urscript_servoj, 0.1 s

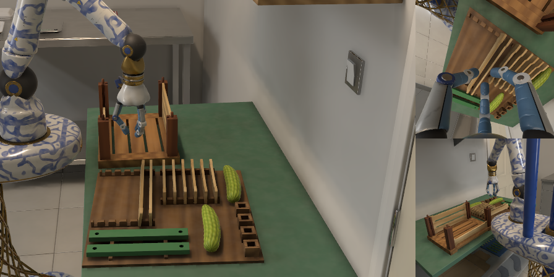R joints 6 11 -18 120 5 51 -23, 393 -138 206, -2 1 -100, 100 -6 -2, 25, tips 0 -21 146, 18 10 146, -18 10 146. Torso joints 572. Base. Camera 345 -1760 956, 15 89 -43, 99 -15 2
servoj([0.1097, 0.1852, -0.3152, 2.0941, 0.0791, 0.8940, -0.4096])
rq_move(209)
set_thumb([0.000, -0.021, 0.146])
set_index([0.018, 0.010, 0.146])
set_middle([-0.018, 0.010, 0.146])
set_torso([0.572])
set_base([0.000, 0.000, 0.0000])

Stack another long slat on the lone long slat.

servoj([0.1489, 0.3141, -0.3830, 2.0450, 0.1577, 0.8203, -0.5480])
rq_move(208)
